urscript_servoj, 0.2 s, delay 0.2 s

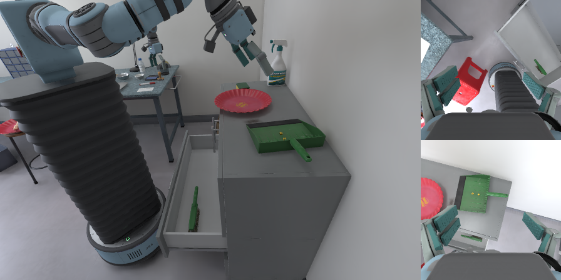R joints 23 86 67 73 -76 5, 381 -689 870, 48 -28 -83, -50 -87 1, 120. L joints 63 0 41 0 -104 0, 552 211 689, 0 0 -100, 0 -100 0, 120. Torso joints 440. Camera -70 -1018 1028, 51 64 -57, 74 -66 -8
servoj([0.3951, 1.4934, 1.1734, 1.2740, -1.3192, 0.0959]) # right
rq_move(0) # right
servoj([1.0922, 0.0009, 0.7154, 0.0008, -1.8072, -0.0003]) # left
rq_move(0) # left
set_torso([0.440])

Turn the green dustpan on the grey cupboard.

servoj([0.5917, 1.1802, 1.0994, 0.8581, -1.3150, 0.1727]) # right
servoj([1.0895, 0.0003, 0.7220, -0.0001, -1.8112, -0.0003]) # left
